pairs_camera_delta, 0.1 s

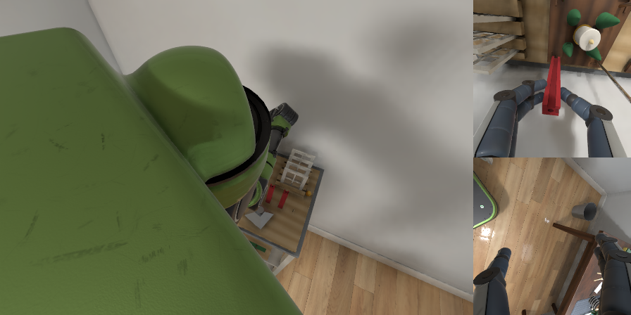R 405 717 578, 43 51 75, 90 -28 -33, 126, tips 0 -75 146, 12 74 147, -12 74 147. L 161 -102 1056, 18 36 92, -90 -32 30, 16, tips 0 17 145, 12 -16 147, -12 -16 147. Base. Head 68 55. Camera 998, 0 -58 -82

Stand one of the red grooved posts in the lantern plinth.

R: position x=+0 y=+0 z=+0 rotation rx=+0.1 ry=+0.0 rz=+0.0 index index_x=+0 index_y=+0 index_z=+0 middle middle_x=+0 middle_y=+0 middle_z=+0 | L: position x=-1 y=+17 z=+21 rotation rx=+0.1 ry=+0.0 rz=+0.0 grip=-15 thumb thumb_x=+0 thumb_y=-9 thumb_z=-3 index index_x=+0 index_y=+9 index_z=-3 middle middle_x=+0 middle_y=+9 middle_z=-3 | base forward=+0 left=+0 turn_left=+0.0
